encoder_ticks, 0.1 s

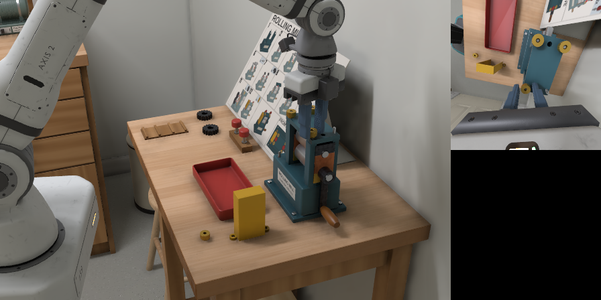R joints -15 28 92 0 60 -108, 604 142 1057, 0 0 -100, 84 54 0, 27. Torso joints 528. Base. Camera 396 -794 1551, 4 87 -49, 100 -6 -3
1882,2370,3092,2047,2731,815,27,528,0,0,2048

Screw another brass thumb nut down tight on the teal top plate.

1882,2369,3095,2047,2729,451,0,528,0,0,2048
